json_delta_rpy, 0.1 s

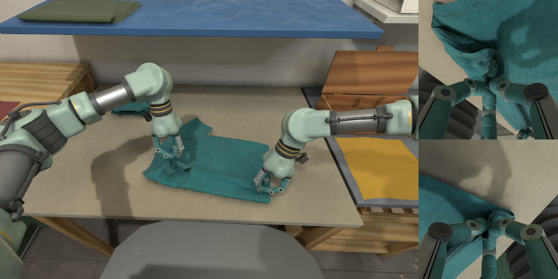R 402 -153 31, -23 21 -95, -96 13 25, 0, tips 0 -10 144, 4 4 141, -6 5 142. L 478 136 85, -27 -14 -95, 96 -13 -25, 0, tips 0 10 144, 5 -5 142, -5 -1 141. Base. Head 3 49. Camera 105 4 593, 66 3 -75, 5 -100 0

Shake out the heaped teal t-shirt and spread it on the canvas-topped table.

{"right": {"grip": 0.09}, "left": {"position": {"x": -2.5, "y": 1.0, "z": 2.6}, "rotation": {"roll": 0.0, "pitch": 0.3, "yaw": 0.1}, "grip": 0.10}}
